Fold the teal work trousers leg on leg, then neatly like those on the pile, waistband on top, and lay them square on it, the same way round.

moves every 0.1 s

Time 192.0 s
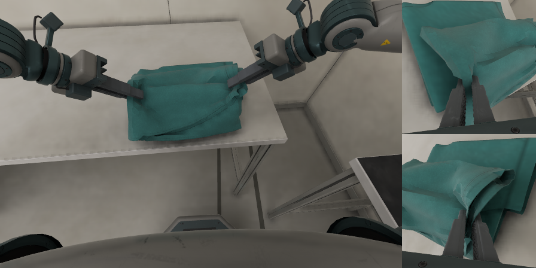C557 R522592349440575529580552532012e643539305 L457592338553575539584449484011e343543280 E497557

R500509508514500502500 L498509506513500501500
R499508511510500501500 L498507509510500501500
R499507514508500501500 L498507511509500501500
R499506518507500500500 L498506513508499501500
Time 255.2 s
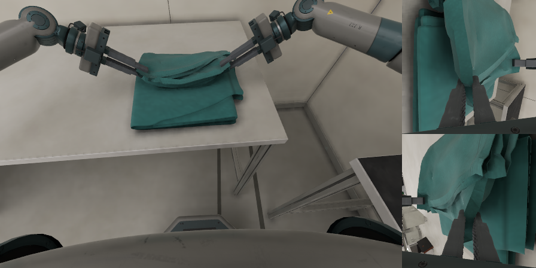C557 R518599378419558492559579482013e628559320 L454598370581558508553421530012e353563294 E497557

R502493468495503505500 L500494469496497495500e486500479
R502494467496502504500 L501495467496498496500e486497479
R502495468497502503500 L501496468497498497500
R502497470 L501497470
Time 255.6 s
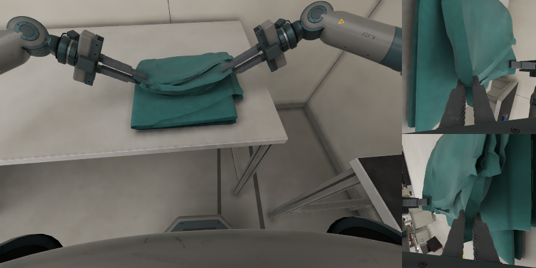C557 R518597368417555492555580477013e634559314 L455597360583555509549420534012e348562287 E497557

R502498476 L500498476499500499500
R501498481499500501500 L500499481
L500499488
R501499494
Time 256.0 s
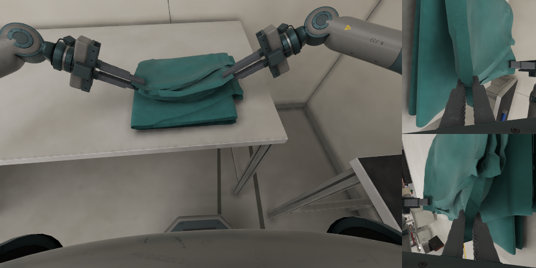C557 R518597362416554492554581476013e638559310 L455597354584554508549420535012e345562282 E497557

hold
hold
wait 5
R501497496 L500497496500499499500
R501494492499500501500 L500495493
